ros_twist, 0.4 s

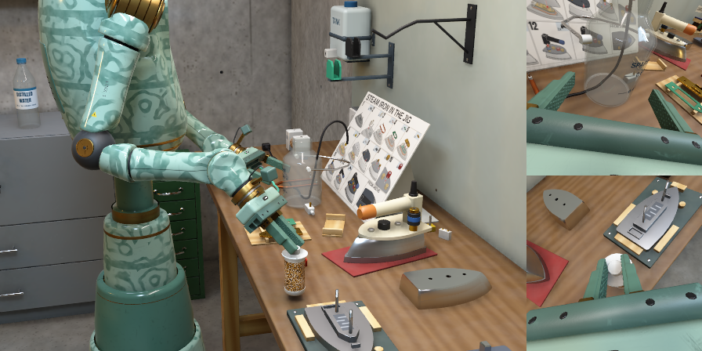R 283 -529 121, 56 -50 -66, -66 -75 1, 21. L 401 38 77, 72 -64 -27, -66 -75 0, 110. Base. Camera -76 -1739 691, 23 92 -32, 97 -24 -2

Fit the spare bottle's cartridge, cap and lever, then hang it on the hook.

right_twist: {linear: {x: 0.068, y: 0.160, z: 0.117}, angular: {x: 0.01, y: 0.00, z: 0.56}}
right_gripper: {position: 0.000}
left_twist: {linear: {x: 0.000, y: 0.000, z: 0.000}, angular: {x: 0.00, y: 0.00, z: 0.00}}
left_gripper: {position: 0.110}
cmd_vel: {linear: {x: 0.000, y: 0.000}, angular: {z: 0.000}}
